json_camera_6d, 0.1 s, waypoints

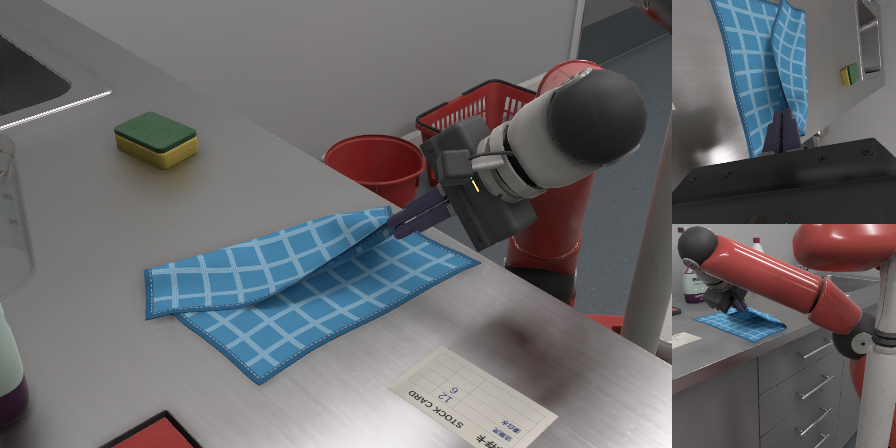R 68 -1 836, -65 38 65, -47 -88 5, 2. Camera 1452, -2 -83 -56
{"arm": {"position": [0.068, -0.001, 0.836], "rotation": [-0.595, 0.278, -0.754, -0.473, -0.880, 0.048], "gripper": 0.002}}

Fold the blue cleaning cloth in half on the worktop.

{"arm": {"position": [0.092, 0.003, 0.838], "rotation": [-0.586, 0.293, -0.755, -0.441, -0.898, -0.006], "gripper": 0.000}}
